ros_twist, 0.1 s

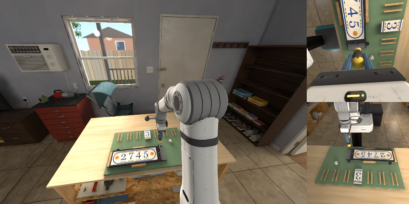R 514 9 205, -1 0 -100, 100 -3 -1, 31. Camera 13 136 749, 87 -14 -48, -16 -99 0

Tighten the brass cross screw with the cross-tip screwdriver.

twist: {linear: {x: -0.004, y: 0.046, z: 0.001}, angular: {x: 0.00, y: 0.00, z: 0.00}}
gripper: {position: 0.022}
